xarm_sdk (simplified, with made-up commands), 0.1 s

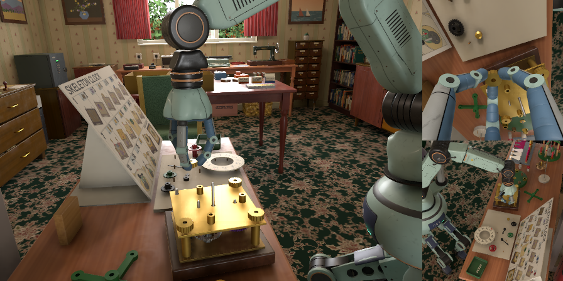R 429 303 122, 0 1 -100, -92 40 0, 19, tips 0 -16 146, 16 9 147, -15 9 147. Base. Camera 200 816 360, 32 -89 -33, -94 -33 -2
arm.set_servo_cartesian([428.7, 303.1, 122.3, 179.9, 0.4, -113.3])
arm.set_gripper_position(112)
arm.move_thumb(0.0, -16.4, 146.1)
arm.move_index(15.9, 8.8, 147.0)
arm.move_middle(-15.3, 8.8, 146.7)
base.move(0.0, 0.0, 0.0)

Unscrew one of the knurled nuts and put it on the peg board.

arm.set_servo_cartesian([425.9, 273.2, 123.3, 179.5, 0.2, -139.8])
arm.set_gripper_position(25)
arm.move_thumb(0.0, -4.6, 140.3)
arm.move_index(-3.2, -1.2, 136.0)
arm.move_middle(1.6, 0.8, 137.7)
